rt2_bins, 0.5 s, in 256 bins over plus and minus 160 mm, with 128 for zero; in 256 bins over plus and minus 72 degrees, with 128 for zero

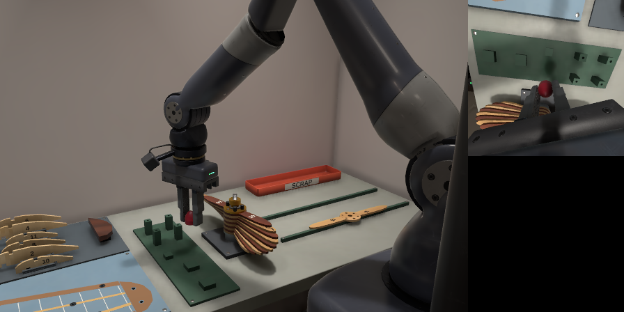R 484 205 84, 0 0 -100, 92 40 0, 24. Base. Camera -277 539 476, 83 -47 -30, -50 -87 0

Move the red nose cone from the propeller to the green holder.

0 128 131 87 128 128 99 222 128 128 128
